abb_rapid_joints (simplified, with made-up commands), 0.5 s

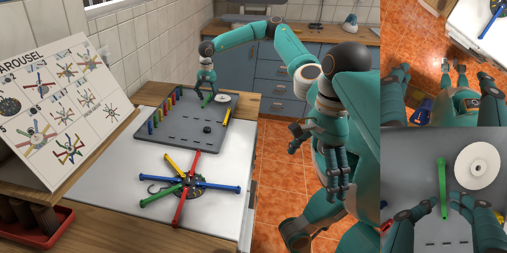R joints 92 125 -82 102 -73 76 33, 345 -588 33, -4 -5 -100, -83 56 0, 23, tips 0 -21 146, 12 19 147, -12 19 147. L joints 118 64 -43 124 -58 112 6, 346 136 206, 0 0 -100, 0 -100 0, 126, tips 0 75 145, 12 -74 147, -12 -74 147. Torso joints 381. Base. Camera 707 483 589, -22 -82 -54, -97 26 -1
T_ROB_R: MoveAbsJ [91.7,124.8,-82.2,102.3,-72.8,75.6,32.6], v10, fine, tool0;
T_ROB_R: g_MoveTo 23.1;
T_ROB_R: Set_thumb [0.0,-20.9,145.6];
T_ROB_R: Set_index [11.5,19.1,147.1];
T_ROB_R: Set_middle [-11.5,19.4,146.9];
T_ROB_L: MoveAbsJ [117.7,63.8,-42.6,123.7,-58.3,112.4,6.3], v10, fine, tool0;
T_ROB_L: g_MoveTo 126.1;
T_ROB_L: Set_thumb [0.0,75.1,145.4];
T_ROB_L: Set_index [11.5,-74.1,146.5];
T_ROB_L: Set_middle [-11.5,-74.1,146.5];
Set_torso [380.5];
Set_base [0.0,0.0,0.0];

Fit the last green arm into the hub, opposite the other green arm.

T_ROB_R: MoveAbsJ [90.8,124.2,-83.5,102.1,-72.5,73.5,32.3], v30, fine, tool0;
T_ROB_R: g_MoveTo 6.5;
T_ROB_R: Set_thumb [0.0,-13.3,145.6];
T_ROB_R: Set_index [11.5,10.7,147.2];
T_ROB_R: Set_middle [-11.5,10.8,146.9];
Set_base [0.1,0.2,0.0];
